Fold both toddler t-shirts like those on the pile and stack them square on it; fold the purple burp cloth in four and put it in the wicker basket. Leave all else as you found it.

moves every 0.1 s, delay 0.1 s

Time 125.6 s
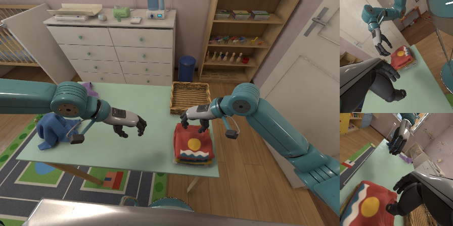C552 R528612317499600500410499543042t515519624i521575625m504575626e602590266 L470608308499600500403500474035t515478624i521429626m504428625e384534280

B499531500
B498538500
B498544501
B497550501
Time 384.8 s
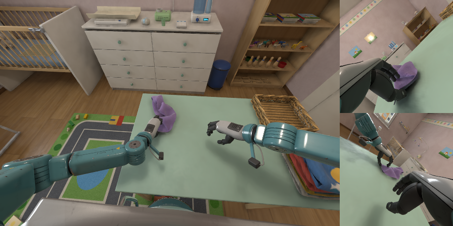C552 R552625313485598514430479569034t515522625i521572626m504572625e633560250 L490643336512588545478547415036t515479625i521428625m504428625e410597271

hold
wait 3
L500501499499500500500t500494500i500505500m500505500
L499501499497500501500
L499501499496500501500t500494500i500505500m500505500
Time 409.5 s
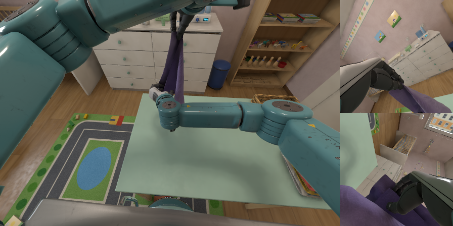C552 R501600358541538583410500545034t515522625i521572626m504572625e573568294 L511543359490594532528534410000t514458626i524452625m504449627e454526310

hold
hold
hold
hold
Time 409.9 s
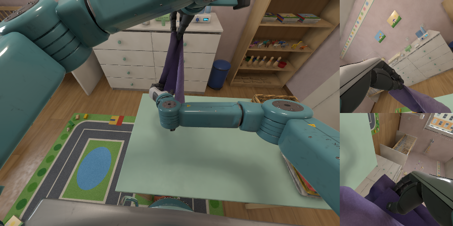C552 R501600358541538583410500545034t515522625i521572626m504572625e573568294 L511543359490594532528534410000t514458626i524452625m504449627e454526310

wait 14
R501500501
R502500501
R504500502
R504501503
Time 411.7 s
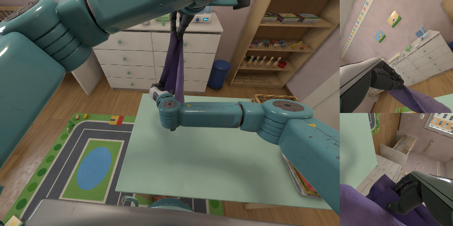C552 R501600359541538583411500545034t515522625i521572626m504572625e573568294 L511543359490594532528534410000t514458626i524452625m504449627e454526310

R505501504
R507502504
R507501503
R505501502
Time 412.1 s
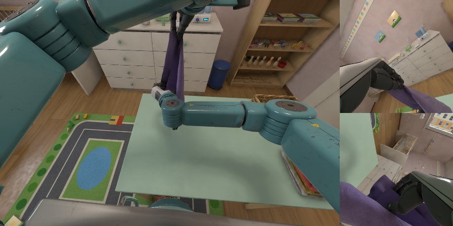C552 R504600360541538583411500545034t515522625i521572626m504572625e575568294 L511543359490594532528534410000t514458626i524452625m504449627e454526310

R503501502
R502501502
hold
hold
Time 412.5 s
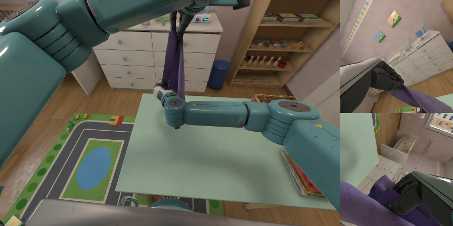C552 R505601361541538583410500544034t515522625i521572626m504572625e576568294 L511543359490594532528534410000t514458626i524452625m504449627e454526310

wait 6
Rt500501500i500498500m500499500
Rt500505500i500493500m500495500
R501500500
Rt500505500i500493500m500495500
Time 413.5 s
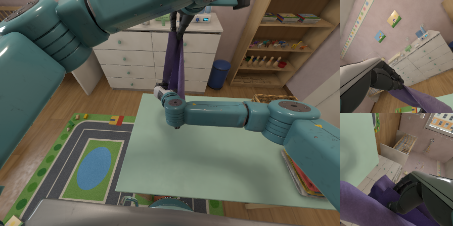C552 R505601361541538583410500545029t516525625i521568626m504569625e576568294 L511543359490594532528534410000t514458626i524452625m504449627e454526310

Rt500505500i500493500m500495500
Rt500505500i500493500m500495500
Rt499504500i500493500m500495500
Rt499505500i500493500m500495500
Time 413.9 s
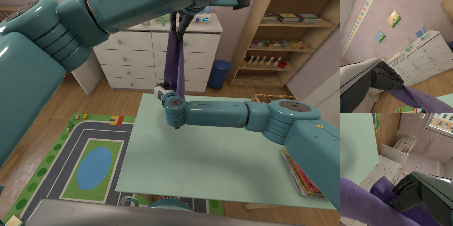C552 R506601361541538583410500545016t516531625i521560626m504563625e577568294 L511543359490594532528534410000t514458626i524452625m504449627e454526310

Rt500505500i500493499m500495500
Rt500505500i500492499m500494500
Rt500505500i500493499m500494500
Rt500505500i500494499m500494500
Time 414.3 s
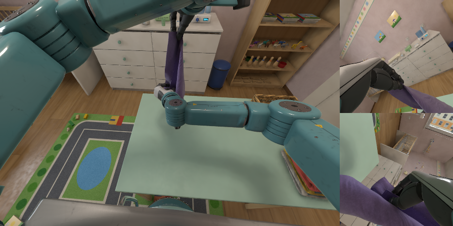C552 R506601361541538583410500545003t515536625i521552626m504557626e577568294 L511543359490594532528534410000t514458626i524452625m504449627e454526310

Rt500506500m500494500
Rt500508499m500494499
Rt500503498i500498499m500494499
Rt501513496i499493497m500497498
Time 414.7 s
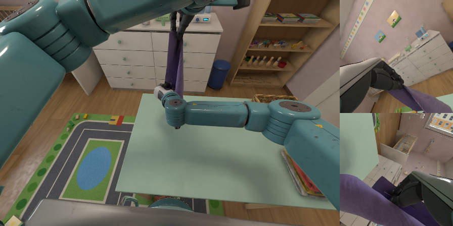C552 R506601361541538583410500545000t515536626i521550626m504551626e577568294 L511543359490594532528534410000t514458626i524452625m504449627e454526310

Rt502520493i499489495m501495497
Rt502527491i498487494m501494496
hold
hold
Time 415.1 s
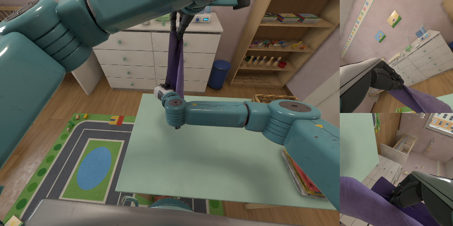C552 R506601361541538583410500545000t514537625i524545624m504549625e577568294 L511543359490594532528534410000t514458626i524452625m504449627e454526310

Ri496492496
R501500500i495493497
Ri496492496
R501500500i499489495
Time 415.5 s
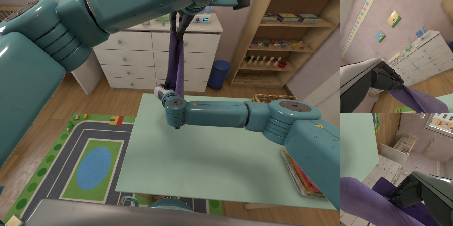C552 R506601361541538583410500545000t510538625i520546624m504551626e577568294 L511543359490594532528534410000t514458626i524452625m504449627e454526310

R501500500
R501500500
R501500500
R501500499i496491496
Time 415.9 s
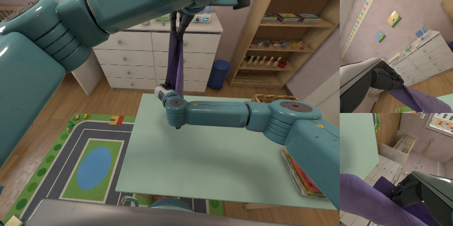C552 R506601361541538583410500545000t511540625i523545624m504552626e577568294 L511543359490594532528534410000t514458626i524452625m504449627e454526310

R502500499
Ri498490495
hold
R500500500
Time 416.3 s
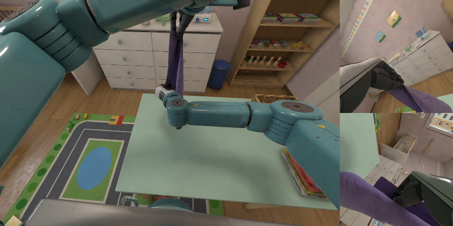C552 R507601361541538583410500545000t508540625i517546624m504553626e578568294 L511543359490594532528534410000t514458626i524452625m504449627e454526310

hold
hold
hold
hold
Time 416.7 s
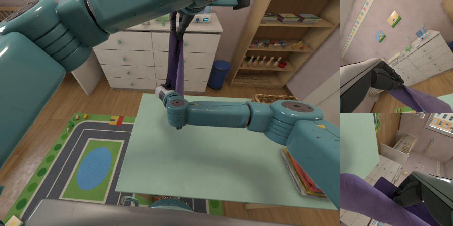C552 R507601361541538583410500545000t508540625i518546624m504553626e578568294 L511543359490594532528534410000t514458626i524452625m504449627e454526310

hold
hold
hold
hold
hold
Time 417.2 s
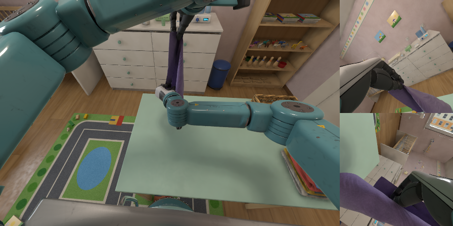C552 R507601361541538583410500545000t508540625i518546624m504553626e578568294 L511543359490594532528534410000t514458626i524452625m504449627e454526310

hold
hold
hold
hold
hold
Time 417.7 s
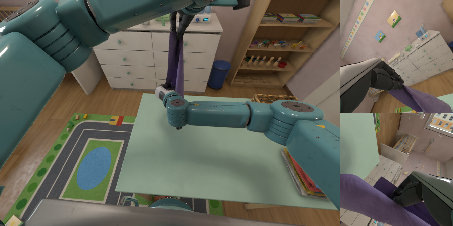C552 R507601361541538583410500545000t508540625i518546624m504553626e578568294 L511543359490594532528534410000t514458626i524452625m504449627e454526310

hold
R500499497 L499500500500501500500
R499499494498500501500 L498500500500503500500e493495500
R497498490497499502500 L497500501499505500500e489493500
R495496486496499502500 L495499500498507500500e485494500
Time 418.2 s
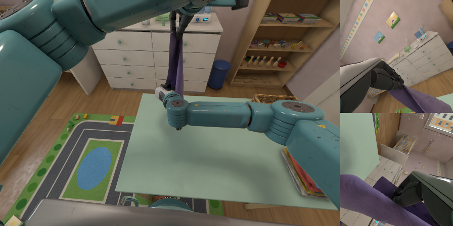C552 R506600359541540582410500544000t508540625i518546624m504553626e578568293 L511543359491594533525534409000t514458626i524452625m504449627e452526310

R495496483495499502500 L495499500498509499500e479492499
R494495482494499502500 L494499501498511499500e478492499
R495496482494499503500 L494501501498511500500e478496499
R495494483494498503500 L494500501498511500500
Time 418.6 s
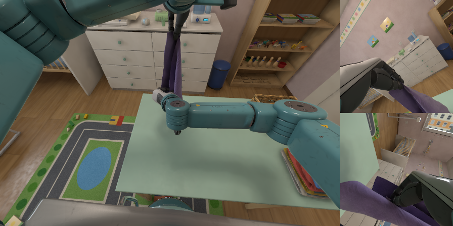C552 R504599352538547580410500543000t508540625i518546624m504553626e579567294 L509543359496595531512531406000t513458626i524452625m504449627e445522310

R495493483494498503500 L494499501498511499500
R494494482494499502500 L494500500498511499500
R494494484494499502500e499495502 L494500501498510500500
R493493485493498503500e499494502 L494500501498510500500
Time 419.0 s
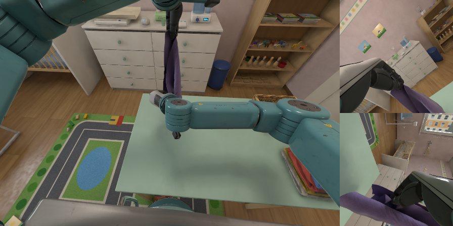C552 R502596344534555576409500540000t508540625i518545624m504553626e580567294 L506542359501596529497529404000t513458626i524452625m504449627e436523309

R494493485493498503500e499496501 L494500501498511500500e485508499
R495493485494499502500e499497501 L494500501498511501500e487510499
R494493485494499502500e498497502 L494500501498511501500
R494493486494499503500 L494500501498511500500
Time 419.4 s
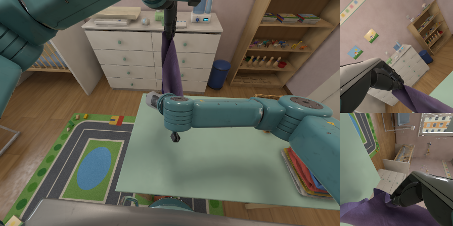C552 R499594337530564571408500538000t508540624i518545623m504553626e579565294 L504543360505597525481526405000t513458625i524452625m504449627e430526309

R495492486494498503500 L494500501498511500500
R495491486494498502500 L494499501498510500500
R495491487493499502500 L494500501498510501500
R494490487493499502500 L494500501498511501500
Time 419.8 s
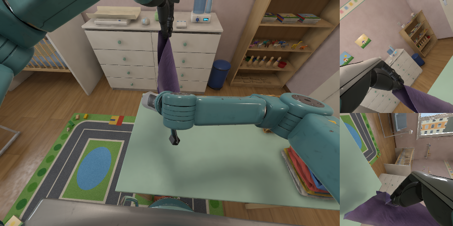C552 R496591331525571566407500536000t507540624i518545623m504553626e579564295 L502542360508597521466523409000t513458625i524452625m504449627e424528308

R495489487494499502500 L494500501498511501500
R495489487494498502500 L494500501498511501500
R495489488494498503500 L495500501498511501500
R494488488494499503500 L494500501498510500500
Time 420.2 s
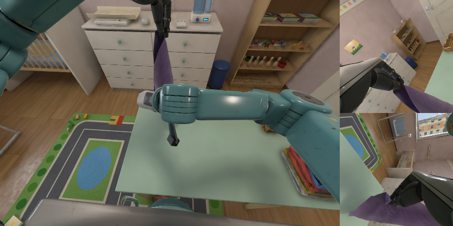C552 R494586325521578559406500534000t507540624i518544623m504553626e577562296 L499543360509598517451520415000t513458625i524453625m504449627e421530307

R494488488493499502500 L494500501498510501500
R495488489493498502500 L494500501499511501500
R495488490494498502500 L495500501499511501500
R495488490494499502500 L495501501498511501500
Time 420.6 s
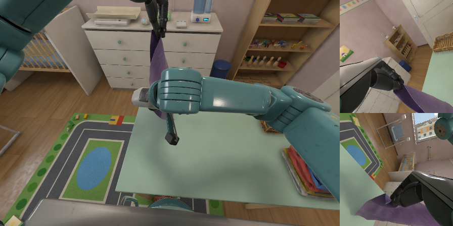C552 R491581320517584552405500531000t507540624i518544623m504553627e575560297 L497543360511599513438517424000t513458625i524453625m504449627e419531306

R495487490494499502500 L494502501498511501500
R495488491493498502500 L494503501499510502500
R494489491493498502500 L495504501499510502500
R495489492494499502500 L495504500498511501500
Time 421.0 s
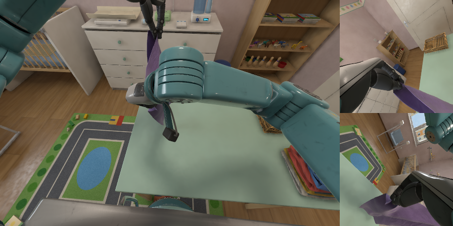C552 R489576315513589544404500529000t507540624i518544623m504553627e573558298 L494544361510599510426514434000t513458625i524453625m504449627e418533306

R495491492494499502500 L495504500498511501500
R495493493493498502500 L495505501499511502500
R495495494493498502500 L495507501499511502500
R496497494494499501500 L495509501499510502500e500501500
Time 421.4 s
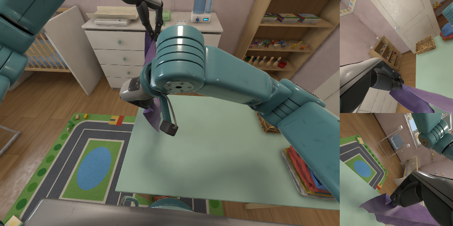C552 R487573312510593535404500527000t507540624i518544623m504553627e570557298 L492546361509599506416511447000t513458625i524453625m504448627e418534306

R495497494494499501500 L495511501499510502500
R495497494494498502500 L494512501499511502500
R495498495494498502500 L495515500499511502500
R495497496493499502500 L495516501499510502500
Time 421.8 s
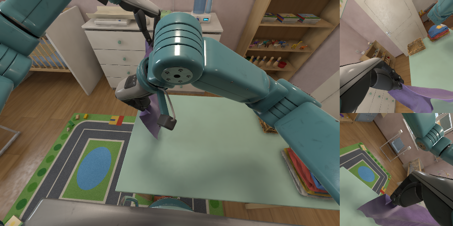C552 R484572309507596527403500525000t507540624i518544623m504553627e568557298 L490551361507600503408508461000t513458625i524453625m504448627e419536307

R495497496493499502500 L494517501499510502500
R495497497492498502500 L493517501499510502500
R494495498491497502500 L493518500499509503500
R493495498490497502500 L493519501500508503500
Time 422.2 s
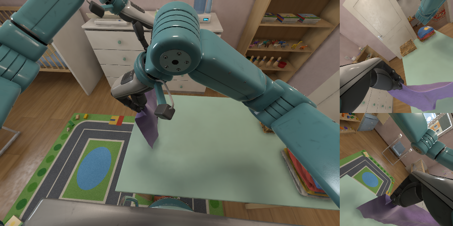C552 R482570307504599516402500522000t507540624i518544623m504553627e567558298 L487558361504600501403505475000t513458625i524453625m504448627e420539307

R493494499491498502500 L493518501500507503500
R494495499492499502500 L493517500499506502500
R495496500494499501500 L494513500499505502500
R497497500496499501500 L496509501
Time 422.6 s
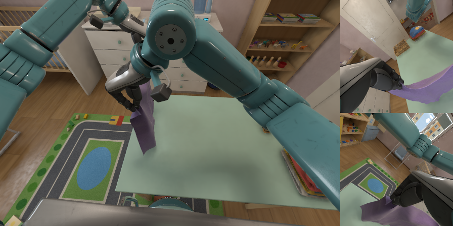C552 R479568306500600503402500519000t507540624i518544623m504553627e564558298 L484566361501600500401501485000t513458625i524453625m504448627e420542307

R498498500 L498505500500501501500
L499502500
R500500500500500500500
hold
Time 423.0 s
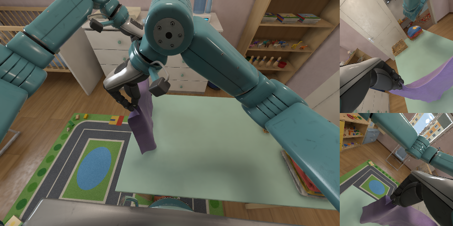C552 R478567306500600500402500519000t507540624i518544623m504553627e562558298 L483568361500600500401500487000t513458625i524453625m504448627e420543307

hold
hold
hold
hold
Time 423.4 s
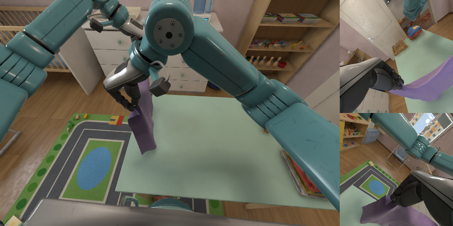C552 R478567306500600500402500519000t507540624i518544623m504553627e563558298 L483568362500600500401500487000t513458625i524453625m504448627e420543307

hold
hold
hold
R502503499 L502503500
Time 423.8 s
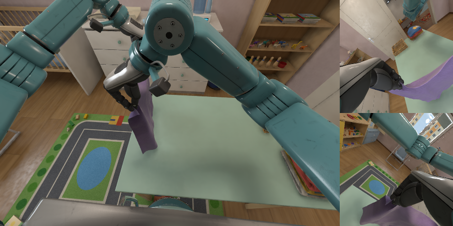C552 R478567306500600500402500519000t507540624i518544623m504553627e563558298 L483568362500600500401500487000t513458625i524453625m504448627e420543307

R504505499 L504505500
R507508499500499500500 L507508500500499500500
R509511498 L509510500
R511513497 L512513499500498500500
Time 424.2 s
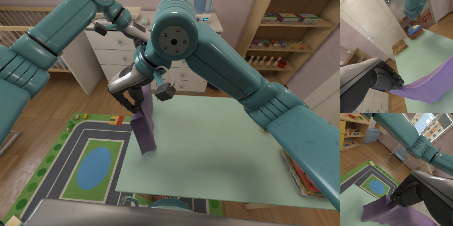C552 R481570305500600500402500518000t507540624i518544623m504553627e564559298 L485570362500600500401500486000t513458625i524453625m504448627e421544307

R513513498500499500500 L514514499500498500500
R516512498 L516512499
R517511498 L517511499
R517510498 L517510499e507501501
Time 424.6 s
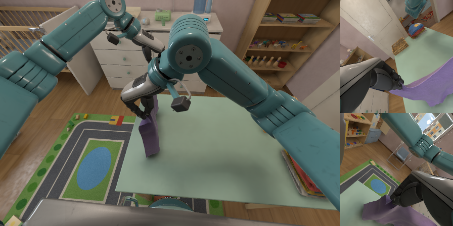C552 R487575304500600501401499517000t507540624i518544623m504553627e571564296 L491575361500600500401500484000t513458625i524453625m504448627e423547308

R517510499499500499500 L517510498
R518510499 L517509498
R518510499 L518511499
R517510499 L518511499
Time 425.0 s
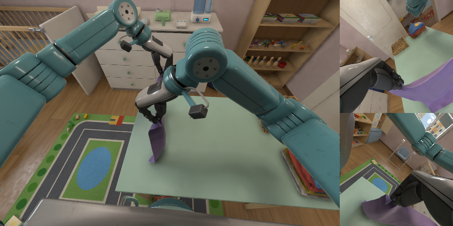C552 R494580304500600500401500517000t507540624i518544623m504553627e578568294 L499580361500600500401500484000t513458625i524453625m504448627e427548309

R517511498 L517511498
R516511499 L516511498
R516512499 L516511499
R516512499 L516512499
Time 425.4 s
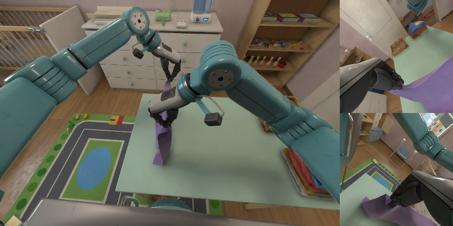C552 R501585303500600500401500517000t507540624i518544623m504553627e585571290 L506585360500600500401500484000t513458625i524453625m504448627e432550309

R516512499 L516513499
R516512499 L515513499
R515513498 L515512498
R515513498 L515513499
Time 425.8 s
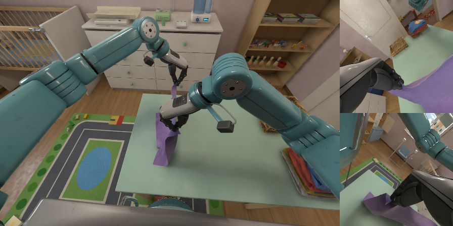C552 R508590302500600500401500517000t507540624i518544623m504553627e592575285 L513590359500600500401500484000t513458625i524453625m504448627e438553310

R515514499 L515514499
R514514499 L514514499
R514514499 L514514499
R514515499 L514514499
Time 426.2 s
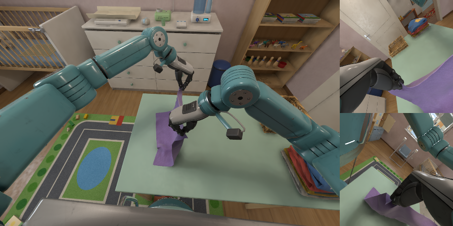C552 R515596302500600500401500517000t507540624i518544623m504553627e599578280 L519596359500600500401500484000t513458625i524453625m504448627e443555309

R514515499 L514514498
R514515499 L514515498
R514514499 L514515499
R514514499 L514514499
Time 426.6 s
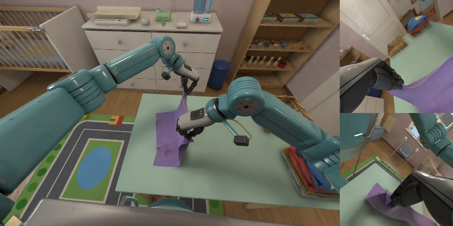C552 R521602301500600500401500517000t507540624i518544623m504553627e605580274 L525603358500600500401500484000t513458625i524453625m504448627e449558309

R514514499 L514514499
R514515499 L514515499
R514515499 L514515499
R514515499 L514514499
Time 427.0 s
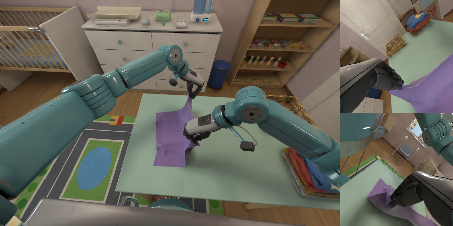C552 R527609301500600500401500517000t507540624i518544623m504553627e610581268 L531609358500600500401500484000t513458625i524453625m504448627e455560308

R514514499 L514514499e515499497
R514514499 L514515499e516496497
R514513499 L514514499e518496496
R515513499 L515512499501500499500e520498494
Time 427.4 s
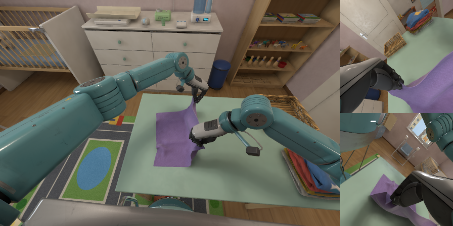C552 R533615300500600500401500517000t507540624i518544623m504553627e615581262 L537615357500600500401500484000t513458625i524453625m504448627e463560306

R515512499500500499500 L516511499e523500492
R514510498500500498500 L515510499500500498500e524500491
R513508499500500498500 L513508500
R510506499 L510505500500500498500
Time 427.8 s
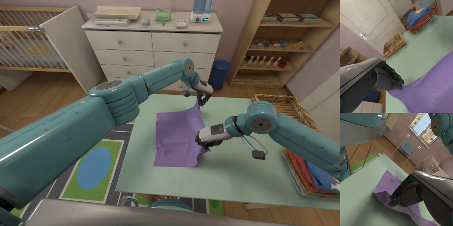C552 R539620300502600500401502517000t507540624i518544623m504553627e619580257 L544620357502600500401502484000t513458625i524453625m504448627e473559303

R507504499500500499500 L507503499
R503502500 L503502499
R501500500500500499500
R500500500
